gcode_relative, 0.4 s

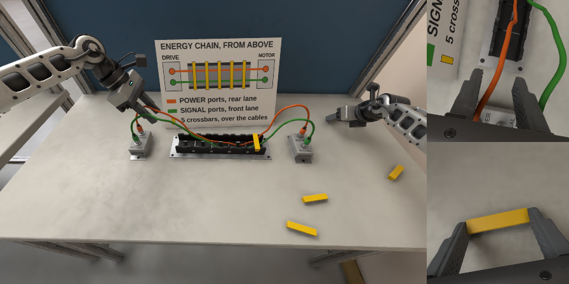R 636 -494 18, 62 -3 -79, -5 -100 0, 68. L 523 180 138, -1 -50 -87, -100 2 0, 35. Base. Head 0 50. Camera 117 0 492, 64 0 -77, 0 -100 0

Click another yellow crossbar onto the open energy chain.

T1 G91 G1 X0.5 Y25.4 Z38.4 A0.0 B-0.1 C4.0 S57.8
